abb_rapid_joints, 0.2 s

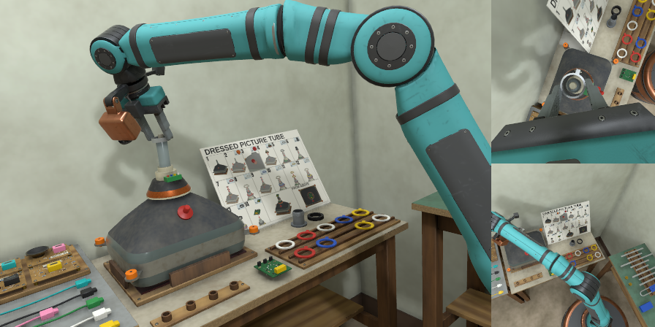R joints -43 21 67 -27 93 -89, 716 465 342, 30 -35 -89, -76 -65 0, 45. Camera -206 680 433, 88 -43 -20, -45 -89 -10
MoveAbsJ [-42.7,20.6,66.7,-27.2,93.2,-88.9], vmax, fine, tool0;
g_MoveTo 45.3;

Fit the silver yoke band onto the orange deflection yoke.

MoveAbsJ [-44.4,20.3,73.2,-33.1,89.2,-84.6], vmax, fine, tool0;
g_MoveTo 37.3;
